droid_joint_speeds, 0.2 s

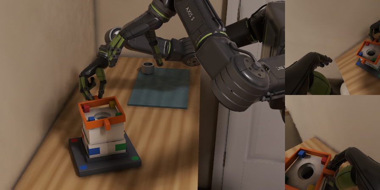R joints 59 10 -34 60 62 -70 12, 633 -13 178, -22 47 -85, 92 39 -2, 9, tips 15 34 124, 23 57 125, 7 57 125, -10 43 56, -22 42 51. L joints 106 55 -70 112 80 -97 55, 464 230 409, 0 0 -100, -100 0 0, 96, tips 15 12 123, 21 -106 124, 4 -106 125, -13 -107 122, -28 -104 102. Torso joints 450. Base. Camera 327 1281 823, 10 -90 -43, -99 -12 0

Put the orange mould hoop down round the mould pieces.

[-0.04, 0.03, 0.01, 0.05, 0.01, 0.00, -0.01, 1.00, 0.000, 0.000, 0.000, 0.000, 0.000, 0.000, 0.000, 0.000, 0.000, 0.000, 0.000, 0.000, 0.000, 0.000, 0.000, 0.00, 0.00, 0.00, 0.00, 0.00, 0.00, 0.00, 0.00, 0.000, 0.000, 0.000, 0.000, 0.000, 0.000, 0.000, 0.000, 0.000, 0.000, 0.000, 0.000, 0.000, 0.000, 0.000, 0.000, 0.000, 0.000, 0.00]
